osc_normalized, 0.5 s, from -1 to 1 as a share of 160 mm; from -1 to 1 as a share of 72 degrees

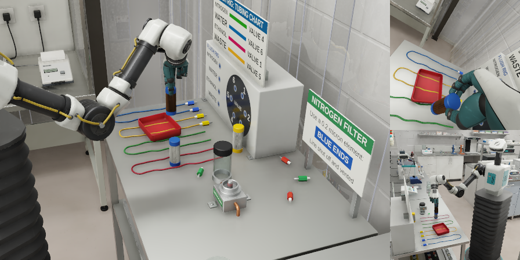R 583 -221 205, 0 0 -100, 67 74 0, 25, tips 15 28 124, 24 68 125, 7 68 125, -10 42 56, -22 42 51. Base. Camera -372 -1217 865, 63 59 -51, 68 -73 0

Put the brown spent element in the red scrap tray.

[0.174, 0.564, -0.294, 0.000, 0.000, 0.000, 0.78, 0.000, 0.000, 0.000, 0.000, 0.000, 0.000, 0.000, 0.000, 0.000, 0.000, 0.000, 0.000, 0.000, 0.000, 0.000, 0.000, 0.000, 0.000]
